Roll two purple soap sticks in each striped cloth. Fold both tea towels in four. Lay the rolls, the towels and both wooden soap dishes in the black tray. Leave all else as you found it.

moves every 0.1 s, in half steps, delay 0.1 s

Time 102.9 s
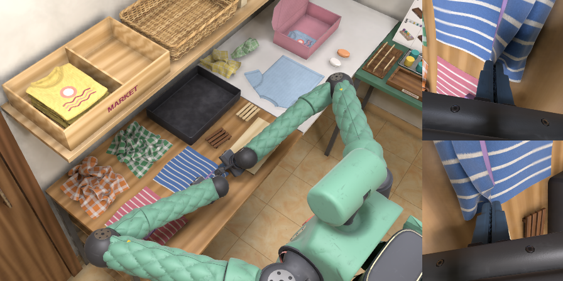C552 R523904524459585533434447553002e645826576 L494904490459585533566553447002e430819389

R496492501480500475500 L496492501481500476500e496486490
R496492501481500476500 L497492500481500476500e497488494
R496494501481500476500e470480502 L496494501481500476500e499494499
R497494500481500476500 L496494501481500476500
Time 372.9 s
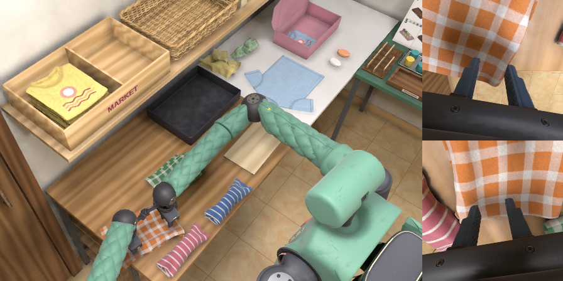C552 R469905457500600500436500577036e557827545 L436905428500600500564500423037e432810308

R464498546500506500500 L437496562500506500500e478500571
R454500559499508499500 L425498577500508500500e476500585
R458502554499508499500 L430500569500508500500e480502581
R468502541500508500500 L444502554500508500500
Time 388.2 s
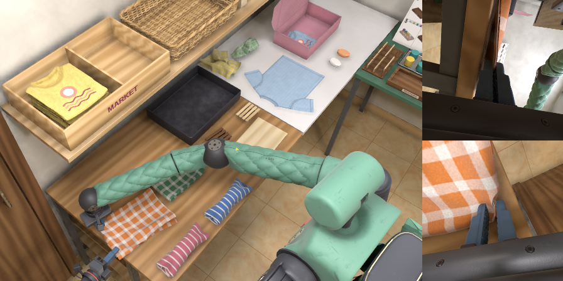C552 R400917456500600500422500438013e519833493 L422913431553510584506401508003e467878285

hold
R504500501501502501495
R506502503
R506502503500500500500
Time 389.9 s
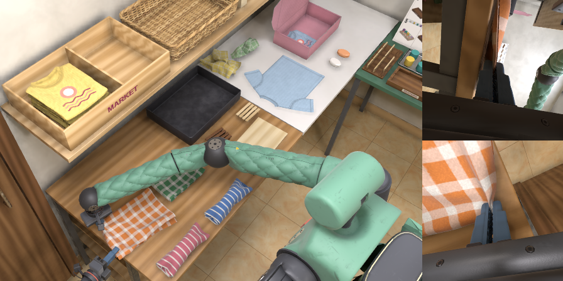C552 R400916456500600500422500438004e520833494 L422913431553510584506401508003e467878285

hold
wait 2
R506496503 L506488503493500507500
R507488504 L509480506486500514500
R510480504500498500500 L510472507482500521500
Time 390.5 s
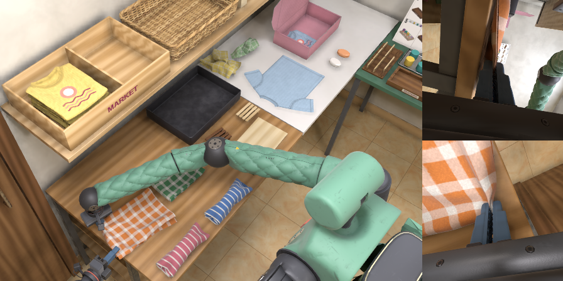C552 R401916457500600500422500438004e520833494 L422912431553514584508401511003e466877285

R511476506 L514472508482500521500
R514474508501498501500 L516470510480500523500
R516474510500498500500 L519472512479500521500
R519472512500498500500 L520470514476500524500
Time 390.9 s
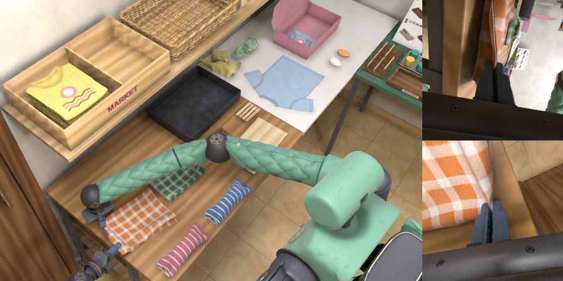C552 R402912458499600500423500437004e521831498 L424907433549532581523406524003e462867282

R521470515500496500500 L523468517476500527500
R523468520 L526466519476500527500
R524468521500498500500 L527466521478500526500
R526470519e504488513 L527468521476500524500
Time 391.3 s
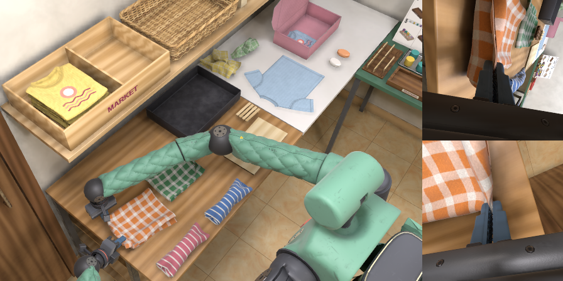C552 R406906461499600500424500435004e524828505 L429901437541554574539416539003e456856281

R529470522500498500500 L530468521475502526500
R526470522499498501500 L529470519476502527500
R526472522499498501500 L527472521476500527500
R526474519497498503500 L526476519475500526500
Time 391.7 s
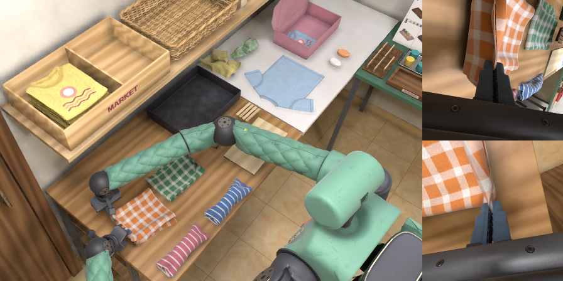C552 R411901465499600500425499434004e528824512 L434896441530572563553433552003e451850284

R523476520497498503500 L526478519476500524500e474502547
R523478520496498504500 L526476519478500526500
R523478520 L524476518476500527500
R526478519496500504500 L527478518475500526500
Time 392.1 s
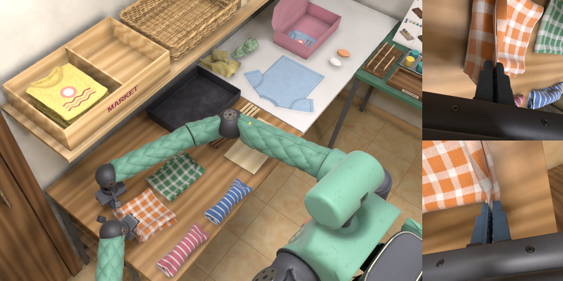C552 R415897469497600497426496433004e532823520 L438892445516585550563452561003e447848291

R524480518496500504500 L527480518475500526500
R524480521497498506500e516498521 L527480521475500526500
R523482520497498506500e513494518 L524482518476500524500
R516486513e503502506 L517488511485500516500
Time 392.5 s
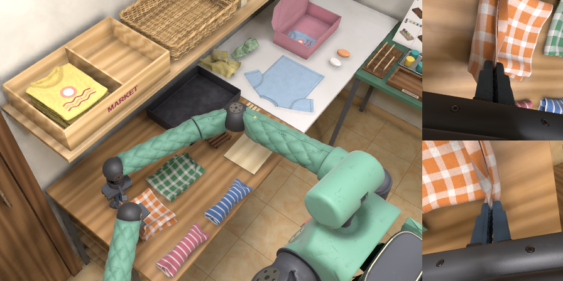C552 R420893473494600495426492433004e538821527 L443888449499594535569476568003e442851304

L509494503
L503496497
hold
hold
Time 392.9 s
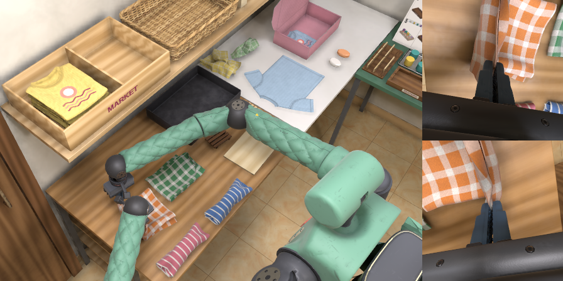C552 R421892474493600494426491433004e540820530 L444888450495595530570482569003e440852309

hold
R513504510494500506500 L514506511492502509500
R520510517490500510500 L524516521483502517500
R526516525487500513500 L532522528479500524500
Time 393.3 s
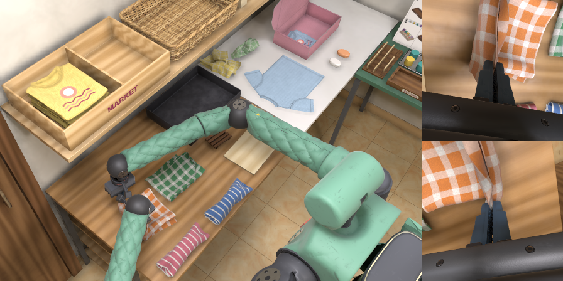C552 R422893475491599492426488433004e541821531 L446889452492596527572487568003e439852311

R524514521489500514500 L530520526479500524500
R526516519489500514500 L527520524479500524500
R524514518489500514500 L527520521478500523500
R524516518487500513500 L527520521478500523500
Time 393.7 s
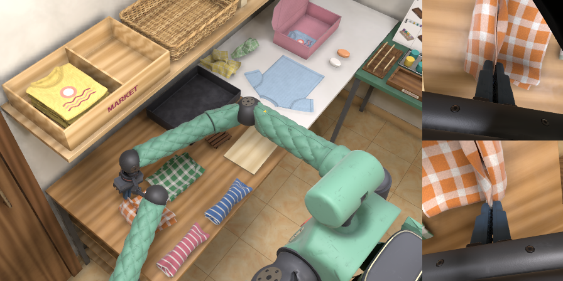C552 R427896480482597484428476434004e550827540 L450894457476596513572509569003e437858326

R524516518487500513500 L527520521478500523500
R523516520487498513500 L526520522480500523500e497510578
R523518520487498513500 L526520522482500521500e492494574
R523516520489500511500 L526520522483500517500e488480572
